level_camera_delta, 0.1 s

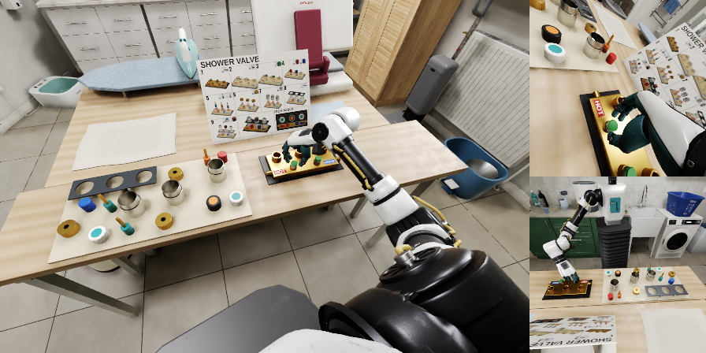R 114 564 527, 0 100 0, -84 0 54, 29, tips 15 25 124, 24 69 126, 6 69 125, -10 42 58, -22 41 51. Base. Camera 630, 1 78 63, 100 -2 0

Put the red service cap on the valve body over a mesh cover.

R483464503500499500515t500492500i500507500m500507500r500499503l501499504 B500500500
